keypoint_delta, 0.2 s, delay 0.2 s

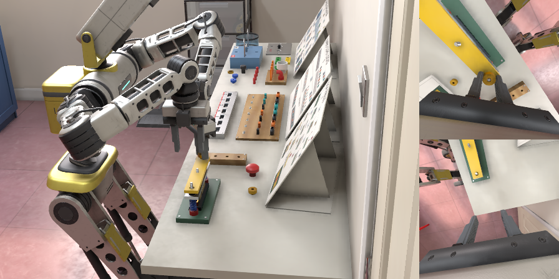R -89 697 1356, 0 100 0, 99 0 -16, 51. L -69 865 1635, 0 100 0, -47 0 88, 27. Base. Camera 986, -2 45 89, 100 5 0

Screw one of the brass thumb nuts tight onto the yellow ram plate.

R500500500 L500500500531500477471500523 B500500500
